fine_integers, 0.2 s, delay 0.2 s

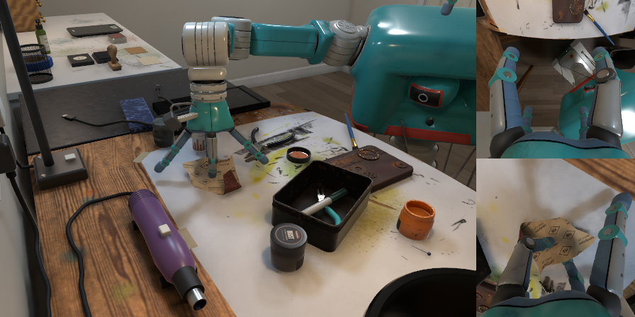R 607 -462 17, 18 7 -98, -90 -39 -19, 9, tips 0 -12 122, 92 0 112, 0 11 122, -96 0 109. L 417 -39 277, 0 0 -100, 0 -100 0, 126, tips 0 73 123, 73 0 123, 0 -73 123, -73 0 123. Camera 1125 -276 369, -83 -22 -52, -26 96 1
60653,-46192,1652,-24882,16342,-1652,896,0,-1154,12213,9234,0,11195,0,1082,12214,-9582,0,10896,41745,-3887,27674,-31413,-7,31,12610,0,7273,12311,7280,0,12308,0,-7279,12309,-7280,0,12308

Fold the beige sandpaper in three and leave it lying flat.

60589,-46041,1536,-26841,15422,-468,359,0,-930,12143,9321,0,11105,0,789,12065,-9437,0,11040,41740,-3876,27673,-31415,-8,30,12610,0,7273,12311,7280,0,12308,0,-7279,12309,-7280,0,12308
